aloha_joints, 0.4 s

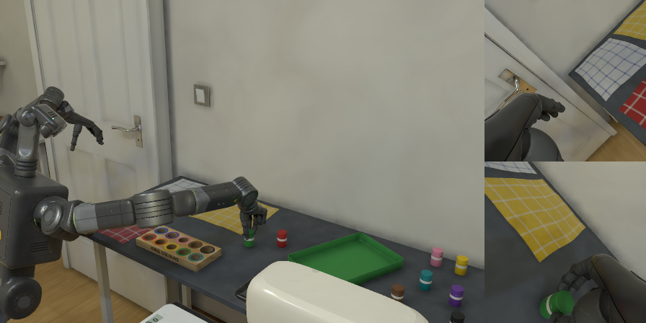R joints -24 114 26 74 134 -50 -37, 576 -508 55, 0 -1 -100, 92 39 0, 25, tips 16 26 124, 23 67 125, 6 66 125, -9 40 58, -21 40 53. L joints 132 56 -66 122 95 -103 61, 419 201 244, 0 0 -100, -100 10 0, 96, tips 15 12 123, 21 -106 124, 4 -106 125, -13 -107 122, -28 -104 102. Torso joints 127. Base. Camera -482 -1438 831, 69 63 -35, 67 -74 0
[2.312, 0.974, -1.160, 2.126, 1.666, -1.796, 1.072, 1.00, 0.015, 0.012, 0.123, 0.021, -0.106, 0.124, 0.004, -0.106, 0.125, -0.013, -0.107, 0.122, -0.028, -0.104, 0.102, -0.414, 1.997, 0.453, 1.289, 2.333, -0.867, -0.643, 0.26, 0.016, 0.026, 0.124, 0.023, 0.067, 0.125, 0.006, 0.066, 0.125, -0.009, 0.040, 0.058, -0.021, 0.040, 0.053, 0.127, 0.000, 0.000, 0.000]

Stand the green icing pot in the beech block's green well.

[2.313, 0.973, -1.160, 2.126, 1.666, -1.797, 1.072, 1.00, 0.015, 0.012, 0.123, 0.021, -0.106, 0.124, 0.004, -0.106, 0.125, -0.013, -0.107, 0.122, -0.028, -0.104, 0.102, -0.306, 2.021, 0.435, 1.275, 2.356, -0.979, -0.658, 0.11, 0.016, 0.041, 0.120, 0.022, 0.060, 0.123, 0.005, 0.058, 0.122, -0.010, 0.042, 0.056, -0.021, 0.041, 0.051, 0.126, 0.000, 0.000, 0.000]
